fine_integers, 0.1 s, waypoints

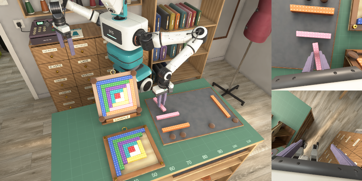R 424 -117 344, 0 0 -100, 0 -100 0, 128. L 130 461 46, 0 0 -100, 96 -29 0, 23. Base. Camera 835 945 939, -51 -53 -68, -72 70 0
42437,-11654,34352,-31397,37,-18,12800,13000,46055,4614,-25165,-18759,-1,2255,0,0,0

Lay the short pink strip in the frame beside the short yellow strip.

42391,-11714,34309,-31395,37,-20,12800,15369,47235,7014,-25174,-18744,25,0,-1,-3,7
